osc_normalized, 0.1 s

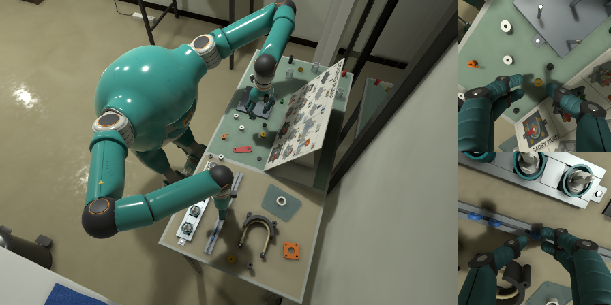R 479 -173 50, 0 0 -100, -60 80 0, 16, tips 0 -18 146, 12 16 147, -12 16 147. L 375 204 112, 0 0 -100, 55 84 0, 30, tips 0 24 145, 12 -23 147, -12 -23 147. Base. Camera 690 -416 965, -30 41 -86, 81 59 0

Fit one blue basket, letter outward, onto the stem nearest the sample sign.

[0.000, 0.001, -0.031, 0.000, 0.000, 0.000, 0.74, 0.000, 0.000, 0.000, 0.000, 0.000, 0.000, 0.000, 0.000, 0.000, 0.000, 0.000, 0.000, 0.000, 0.000, 0.000, 0.53, 0.000, 0.000, 0.000, 0.000, 0.000, 0.000, 0.000, 0.000, 0.000, 0.000, 0.000, 0.000]
